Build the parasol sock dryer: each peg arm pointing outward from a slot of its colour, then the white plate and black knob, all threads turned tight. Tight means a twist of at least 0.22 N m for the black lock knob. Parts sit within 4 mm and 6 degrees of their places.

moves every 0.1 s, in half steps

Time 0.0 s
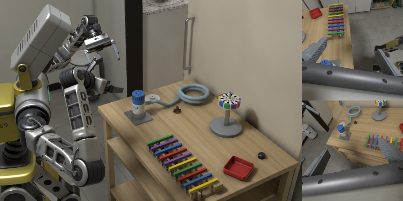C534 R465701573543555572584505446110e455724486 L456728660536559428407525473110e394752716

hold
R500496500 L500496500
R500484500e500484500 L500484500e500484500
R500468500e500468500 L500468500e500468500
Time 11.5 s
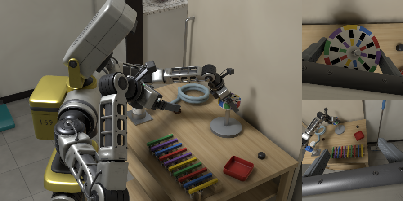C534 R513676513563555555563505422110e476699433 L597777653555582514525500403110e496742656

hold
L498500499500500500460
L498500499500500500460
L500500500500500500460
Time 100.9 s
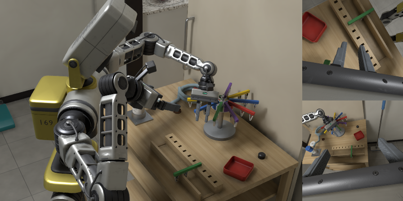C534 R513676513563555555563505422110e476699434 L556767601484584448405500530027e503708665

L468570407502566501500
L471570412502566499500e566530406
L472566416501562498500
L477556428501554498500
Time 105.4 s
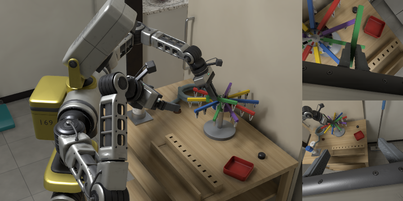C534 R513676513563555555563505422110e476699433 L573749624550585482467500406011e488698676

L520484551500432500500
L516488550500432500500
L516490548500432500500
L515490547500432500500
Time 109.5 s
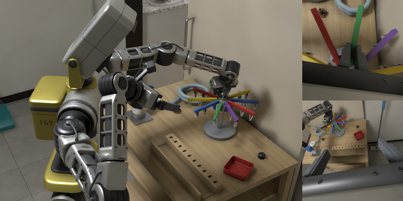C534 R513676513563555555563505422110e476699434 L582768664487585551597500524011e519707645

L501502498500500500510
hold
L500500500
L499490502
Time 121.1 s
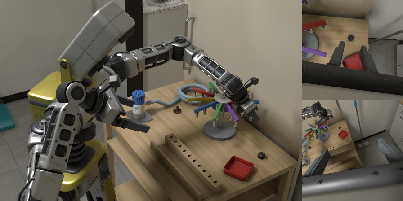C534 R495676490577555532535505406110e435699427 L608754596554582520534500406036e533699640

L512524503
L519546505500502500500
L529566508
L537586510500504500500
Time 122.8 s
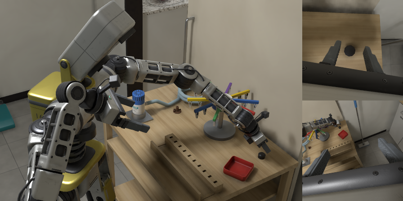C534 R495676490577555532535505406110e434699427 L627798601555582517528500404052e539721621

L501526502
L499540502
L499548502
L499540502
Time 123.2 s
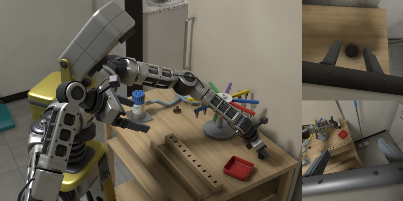C534 R495676490577555532535505406110e434699427 L627807601555582516528500404052e538726616

L500526500498498499460
L500512500498498499460
L500504500500500500460
hold
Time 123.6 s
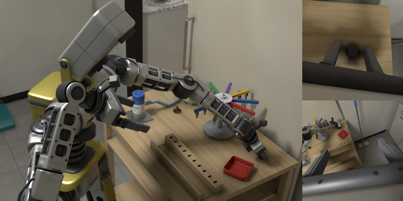C534 R495676490577555532535505406110e434699427 L627809601555582516529499404052e538728614

hold
L500500500500500500460
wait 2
L500498500
L500486500
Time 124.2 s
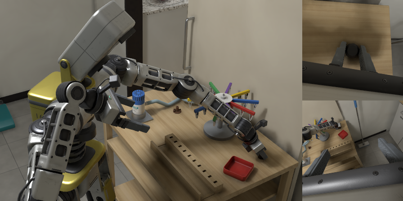C534 R495676490577555532535505406110e434699427 L627809601555582516529500404030e538728614

L500468500
L499440502e509452536
L499416502
L494396507499494502500
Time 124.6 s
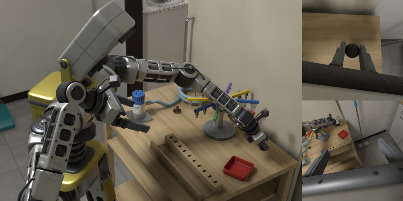C534 R495676490577555532535505406110e434699427 L627794602555582517530500404030e539719621

L490386514499488502500
L484384521500482500500
L478386527500476500500
L471390538500468500500
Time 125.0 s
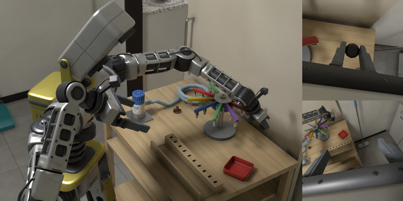C534 R495676490577555532535505406110e434699427 L623769607552582524544499410030e537707632

L464398551502462501500
L450418565501456502500
L436438580499450502500e473470547
L426464592500444500500
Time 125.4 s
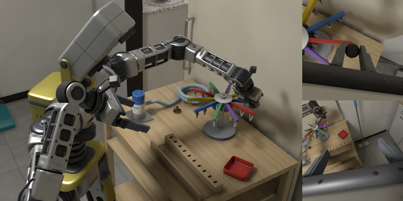C534 R495676490577555532535505406110e435699427 L610752621541582540571499430030e532699641

L421484597500444500500
L421498597500444500500
L422502593499446502500
L431506581501454502500
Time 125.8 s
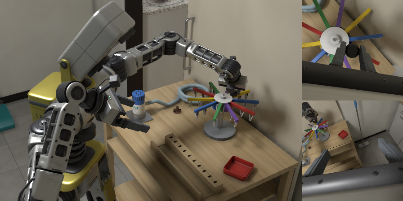C534 R495676490577555532535505406110e435699427 L593751642522582553593499463030e524699653

L444510566501464502500
L464516542500476500500
L482518522500486500500
L494512507
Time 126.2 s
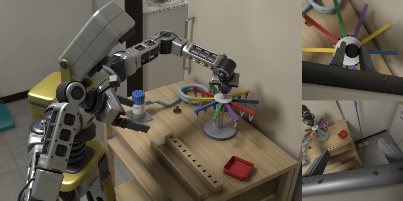C534 R495676490577555532535505406110e435699427 L586755649513582556598500478030e519701657

L498504501
hold
L500500500
hold
L502504501
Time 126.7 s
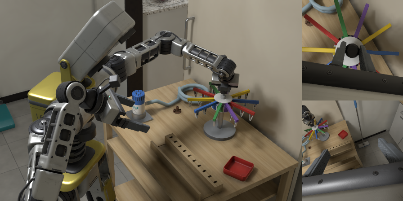C534 R495676490577555532535505406110e435699427 L586755649513582556598500478030e519701657

L502508501
L500508500
L500508500
L500508500
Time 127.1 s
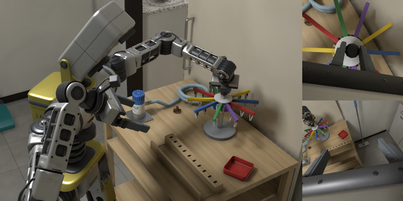C534 R495676490577555532535505406110e435699427 L586757649513582556598500478030e519701657

L500508500
L500508500
L500508500
hold
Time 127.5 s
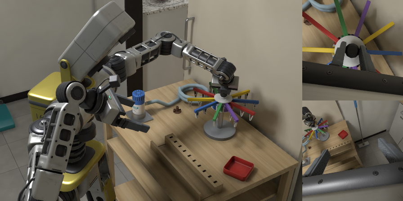C534 R495676490577555532535505406110e435699427 L586758649513582556598500478030e519702657

hold
L502502501500516500500
L502502501500536500500
L504502499500556500500
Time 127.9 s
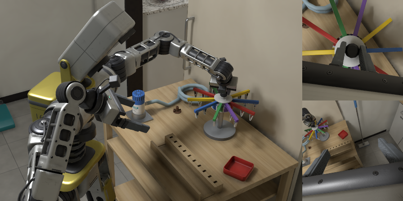C534 R495676490577555532535505406110e435699427 L586758649520582554594500466030e516702659

L504502499500568500500
L505502497500572500500
L505502497500574500500
L503502497500574500500
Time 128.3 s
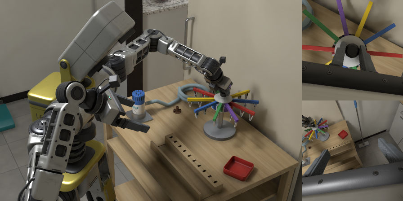C534 R495676490577555532535505406110e435699427 L587758649544582536564500423030e503703668

L503502497500574500500
L501502496500574500500
L501502496500572500500e450510516
L499502496499572502500
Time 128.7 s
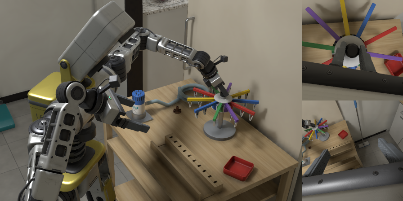C534 R495676490578555532535505406110e435699427 L588758648557582507513500401030e491705673

L499502496499574502500
L499502496500574500500
L499502498500570500500
L499502498501556498500
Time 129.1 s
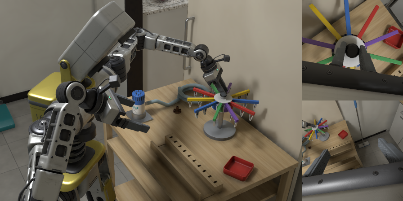C534 R495676490577555532535505406110e435699427 L588758647552582476460499408030e489705674

L498500499501540498500
L500500500502522501500
L500500500502508501512
hold
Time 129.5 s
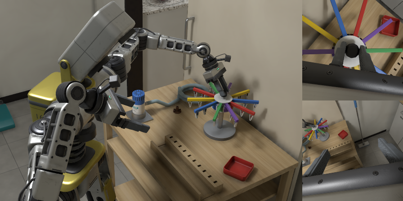C534 R495676490577555532535505406110e435699427 L587758646547582467443499418030e490705673

hold
hold
L500500500500496500500
L499502502503480505500e496504499
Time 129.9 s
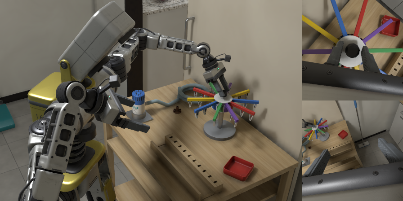C534 R495676490577555532535505406110e435699427 L587758646548582468444500417042e490705674

L501504504506460510500
L501502502505440514500
L499504504506426516500
L501502504504418518500
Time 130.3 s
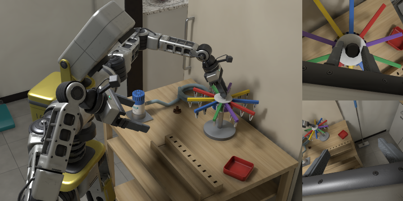C534 R495676490577555532535505406110e435699427 L587759647548587491482500402042e492704673

L498502506499414518500
L498502506497414520500
L497502503495414519500
L498502501491412518500
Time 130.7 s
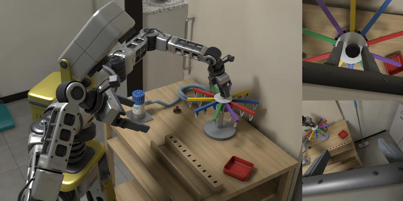C534 R495676490577555532535505406110e435699427 L587759648532593516544500410042e503703668

L496502501487412517500
L496502501484412514500e543490470
L496502499482414512500
L496502499483414508500
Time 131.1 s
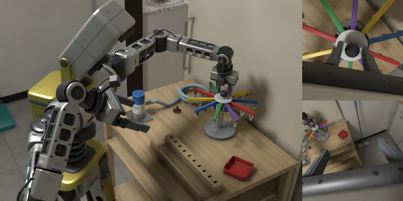C534 R495676490577555532535505406110e434699427 L586760648509598518590500457042e513701662

L496502499482414506500
L499500498479414501500
L501500498480416499500
L501500498484430498500
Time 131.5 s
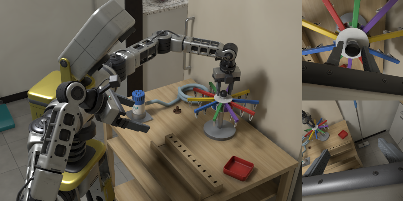C534 R495676490577555532535505406110e434699427 L586760648499600505598500520042e516702660

L501500498488450497460
L500500500494472498460
L500500500498490499460
hold
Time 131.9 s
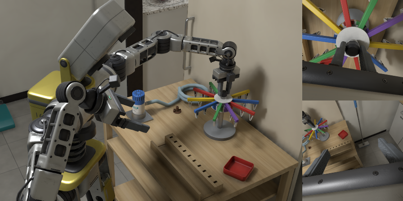C534 R495676490577555532535505406110e434699427 L586760648500600500590500544031e515702661

L502500501500502500500
L502500501500520500500
L502500501500544500500
L500500500500570500500
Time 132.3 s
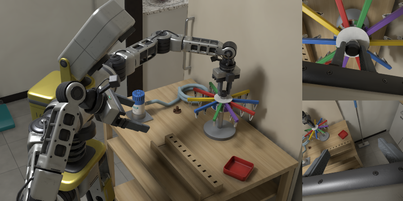C534 R495676490577555532535505406110e434699427 L586760648499600500596500529031e515702660

L500500500500592500500
L500500500500604500500
L500500500500604500500
L500500500500604500500
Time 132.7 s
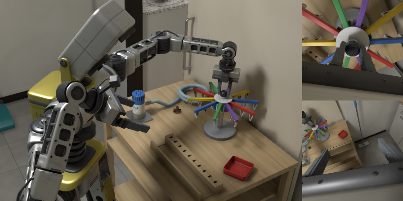C534 R495676490577555532535505406110e434699427 L586760648500600500591500458031e515702661

L500500500500606500500
L500500500500606500500
L500500500500604500500
L500500500500604500500
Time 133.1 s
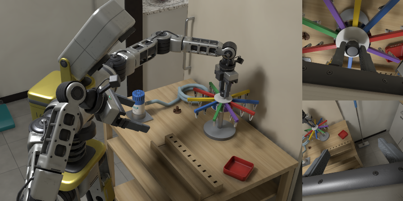C534 R495676490577555532535505406110e434699427 L586760647500600500534500406031e515703661

L499500502500604500500
L499500502500604500500
L499500502500604500500
L499500502500604500500
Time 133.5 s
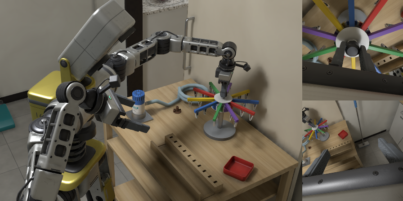C534 R495676490577555532535505406110e434699427 L586760647500600500458500409031e515703661

L499500502500604500500
L499500502500604500500
L499500502500606500500
L499500502500606500500
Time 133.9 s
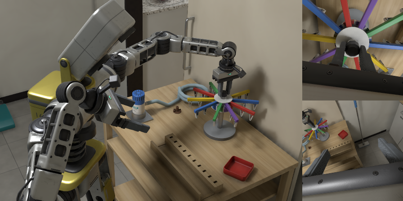C534 R495676490577555532535505406110e434699427 L586760647500600500406500466031e515703661

L499500502500604500500
L501500502500604500500
L501500502500604500500
L501500502500604500500
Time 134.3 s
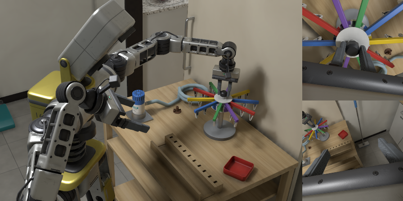C534 R495676490577555532535505406110e434699427 L586760647500600499410500543031e515704661

L501500502500602500500
L501500502500584500500
L501500502500562500500
L501500502500534500500
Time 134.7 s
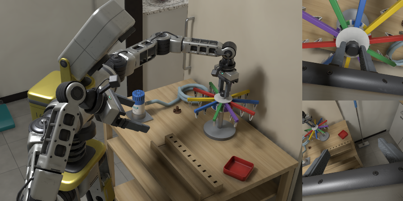C534 R495676490577555532535505406110e434699427 L586760647500600499452500588031e515704661

L501500502500512500500
hold
hold
L501500502500500500511
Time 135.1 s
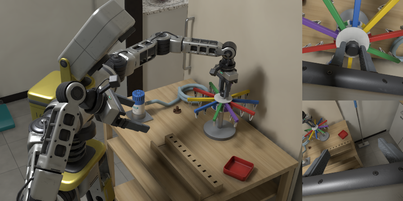C534 R495676490577555532535505406110e434699427 L586760647500600499457500590031e515704661

hold
L502500501500498500500
hold
L501500498500490500500
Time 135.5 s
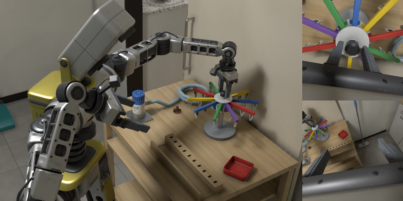C534 R495676490577555532535505406110e434699427 L586760648500600499457500590042e515704661

L500500500500470500500
L500500500500444500500
L500500500500420500500
L500500500500404500500
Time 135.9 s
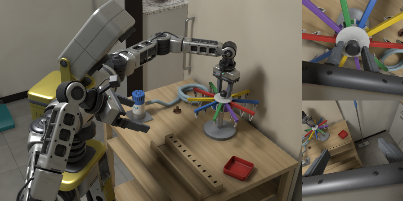C534 R495676490577555532535505406110e434699427 L586760648500600499426500567042e515704661

L500500500500400500500
L498500499500398500500
L498500499500398500500
L500500500500398500500
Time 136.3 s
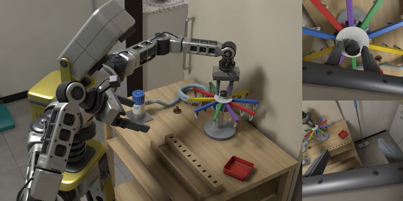C534 R495676490577555532535505406110e434699427 L586760648500600500400500497042e514704661

L500500500500398500500
L500500500500398500500
L500500500500398500500
L500500500500398500500
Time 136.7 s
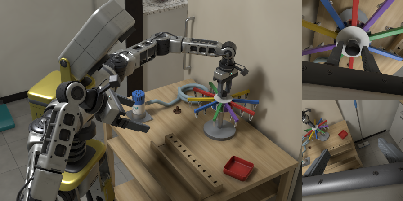C534 R495676490577555532535505406110e434699427 L586760648501600500430500428042e514705661

L500500500500398500500
L500500500500398500500
L500500500500398500500e504494501
L500500500500398500500
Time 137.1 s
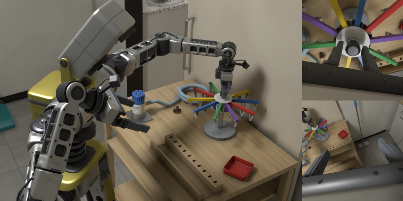C534 R495676490577555532535505406110e434699427 L586760648500600500500500400042e515704661

L500500500500398500500
L500500500500398500500
L500500500500398500500
L500500500500398500500
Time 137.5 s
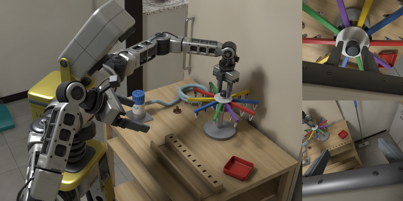C534 R495676490577555532535505406110e434699427 L586760648500600500569500428042e515704661

L500500500500398500500
L500500500500398500500
L500500500500398500500
L500500500500398500500
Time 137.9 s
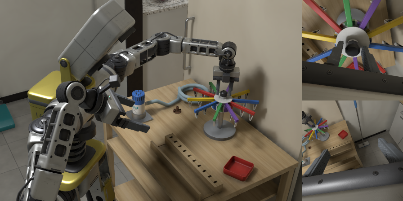C534 R495676490577555532535505406110e434699427 L586760648500600500600500496042e515705661

L500500500499398502500
L500500500500408500500
L500500500500430500500
L500500500500454500460
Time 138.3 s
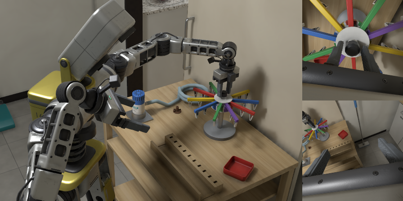C534 R495676490577555532535505406110e434699427 L586760648500600500581500559042e515705661

L501500498500478500460
L500500500500494500490
L500500500500500500490
L500500500500510500490
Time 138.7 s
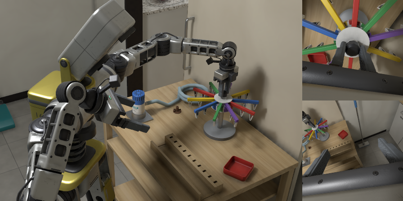C534 R495676490577555532535505406110e434699427 L586760648500600500575500566030e515705661

L500500500500532500500e499494502
L500500500500558500500
L500500500500582500500
L500500500500598500500
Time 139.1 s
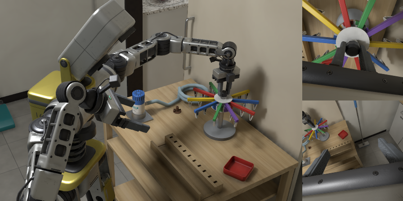C534 R495676490577555532535505406110e434699427 L586760648500600500595500532030e515704661

L500500500500604500500
L500500500500606500500
L500500500500606500500
L500500500500606500500
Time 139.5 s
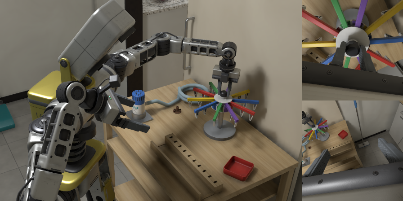C534 R495676490577555532535505406110e434699427 L586760648500600501589500455030e515705661

L500500500500606500500
L498500499500606500500
L498500499500606500500
L498500499499606502500
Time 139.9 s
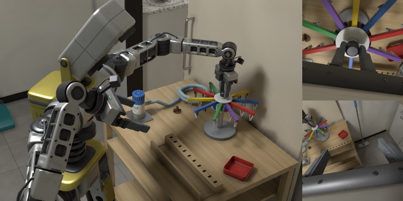C534 R495676490577555532535505406110e434699427 L586760647500600501530500405030e515705661

L498500499499606502500e499492502
L498500499500606500500
L498500501500606500500
L498500501500606500500
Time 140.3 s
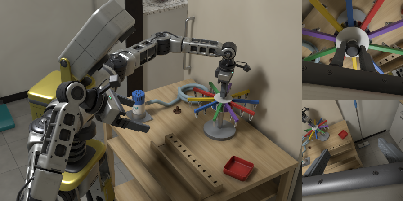C534 R495676490577555532535505406110e434699427 L586760647501600500453500412030e515704661

L499500502500606500500
L499500502500606500500
L499500502500606500500
L499500502500606500500
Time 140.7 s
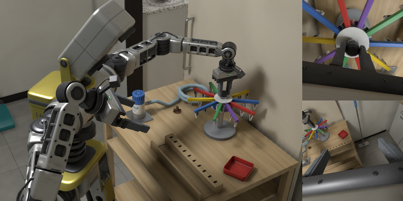C534 R495676490577555532535505406110e434699427 L586760647500600500404500472030e515704661

L499500502500604500500
L499500502500604500500
L499500502500606500500
L499500502500598500500
